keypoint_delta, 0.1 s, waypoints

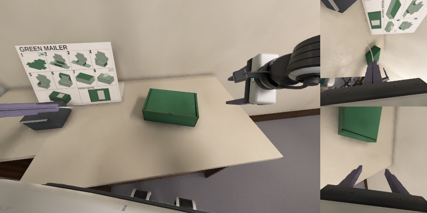R 288 277 338, 11 77 63, 11 -64 76, 86. L -333 249 221, 77 43 48, 0 -74 67, 0. Base. Camera 438, 0 74 67, 100 0 0

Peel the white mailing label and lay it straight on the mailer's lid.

R500500500500500500500500500 L600494539506500494505505486 B500500500
